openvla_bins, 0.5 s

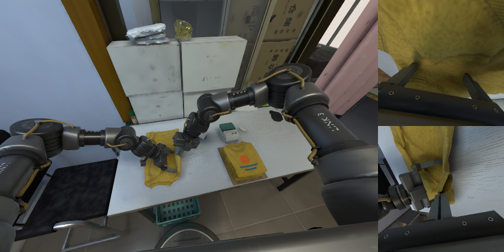R -53 131 620, -42 69 59, 89 19 42, 3. L -91 193 697, 56 50 66, -19 -70 69, 110. Base. Camera 650, 0 -70 -71

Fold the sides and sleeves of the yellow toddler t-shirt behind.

126 128 127 129 127 127 0 128 128 128 128 128 128 255 128 128 128
